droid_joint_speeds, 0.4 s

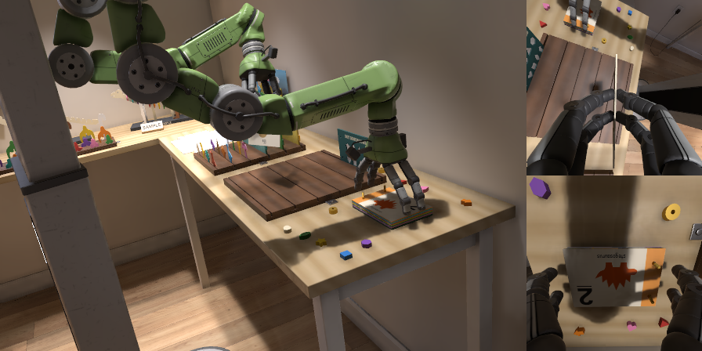R joints 15 -4 46 53 141 118 43, 502 -307 16, -1 1 -100, 13 99 1, 126, tips 19 -85 139, 18 86 139, -18 86 139, -18 -85 139. L joints -7 -24 89 44 99 -156 94, 421 34 200, -22 -45 -86, -96 -5 27, 0, tips 18 7 146, 18 -5 146, -18 -5 146, -18 7 146. Torso joints 737. Base. Camera -173 -1024 454, 44 83 -34, 85 -51 -16

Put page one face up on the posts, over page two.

[0.07, -0.31, 0.65, 0.24, -0.10, 0.54, -1.02, 0.00, 0.000, -0.007, -0.005, 0.000, 0.006, -0.004, 0.000, 0.006, -0.004, 0.000, -0.007, -0.004, -0.16, 1.09, -0.71, -0.86, 0.03, 0.68, 0.34, 1.00, 0.000, 0.000, 0.000, 0.000, 0.000, 0.000, 0.000, 0.000, 0.000, 0.000, 0.000, 0.000, 0.000, 0.000, 0.000, 0.000]
